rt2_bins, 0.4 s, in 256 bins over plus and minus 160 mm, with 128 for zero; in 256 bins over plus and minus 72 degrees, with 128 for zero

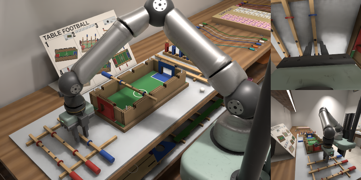R 458 328 30, 1 0 -100, -3 -100 0, 28. Base. Camera -188 711 715, 57 -59 -57, -74 -67 -4

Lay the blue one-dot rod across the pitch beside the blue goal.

0 128 128 128 128 128 128 255 128 128 128
